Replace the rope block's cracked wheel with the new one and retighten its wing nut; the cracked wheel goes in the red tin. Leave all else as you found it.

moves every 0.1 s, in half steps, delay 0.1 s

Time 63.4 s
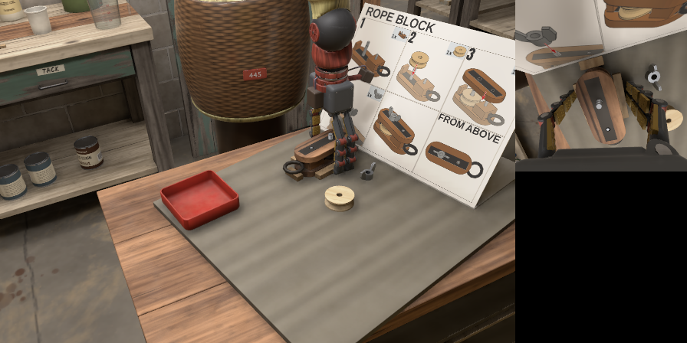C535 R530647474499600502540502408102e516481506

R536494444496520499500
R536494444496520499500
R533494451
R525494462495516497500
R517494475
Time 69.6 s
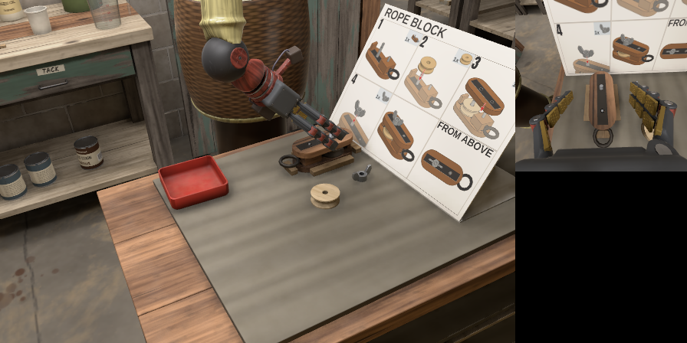C535 R523630475563571532545500411115e481487500

R501518504
R500514502
R500508502
hold
hold
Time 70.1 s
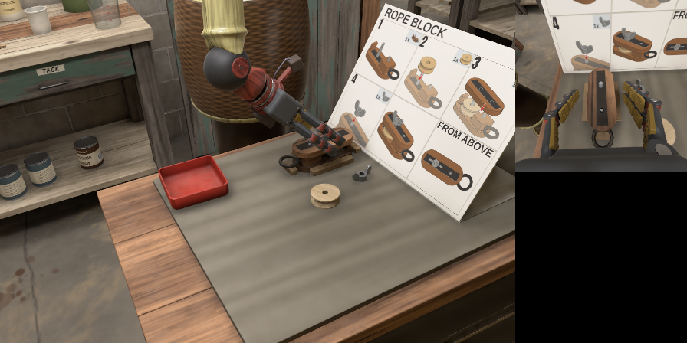C535 R524634475563571532545500411084e481490499

R498498502
R498498502
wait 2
R498496502500500500460
R498496502500500500460
R500496502498500500460
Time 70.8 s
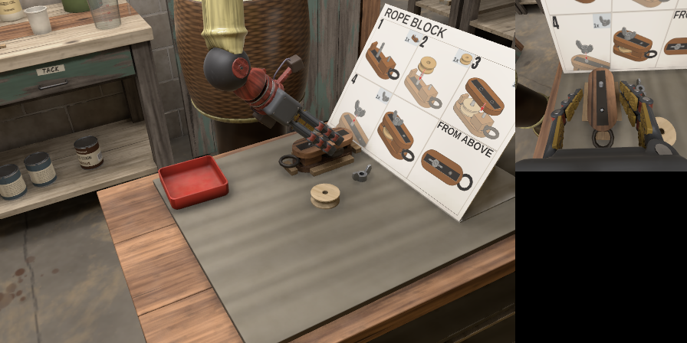C535 R523634475563571532545500411079e481490499

R500498502
R498498502500500500460
R498498502500500500460
R498496502500500500460
R500496502500500500490
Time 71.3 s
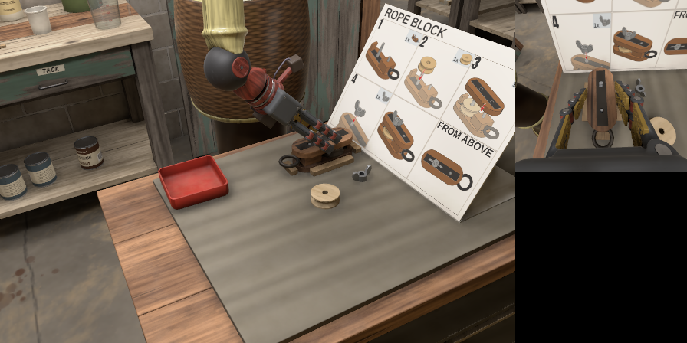C535 R524634475562571532545500411059e481490499

R500496502500500500490
R498496502500500500490
R498490502
R498476502
R498462500
